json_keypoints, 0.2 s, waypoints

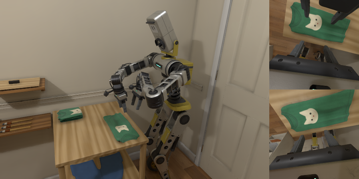R 402 122 938, -20 -3 -98, 17 -98 0, 66. L 311 106 937, 27 5 -96, 18 -98 0, 66. Base. Camera 633 1168 1488, -26 -89 -36, -96 27 2
{"right": {"points": [425.9, 126.4, 1055.8, 394.1, 164.7, 938.4, 409.1, 79.7, 938.3]}, "left": {"points": [278.8, 99.7, 1052.8, 319.1, 63.3, 937.5, 303.8, 147.9, 937.5]}, "base": [0.0, 0.0, 0.000]}

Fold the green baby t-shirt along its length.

{"right": {"points": [425.7, 126.4, 1055.9, 394.0, 164.8, 938.5, 409.0, 79.8, 938.4]}, "left": {"points": [278.7, 99.7, 1052.9, 319.0, 63.3, 937.5, 303.7, 148.0, 937.5]}, "base": [6.3, 0.0, -0.005]}
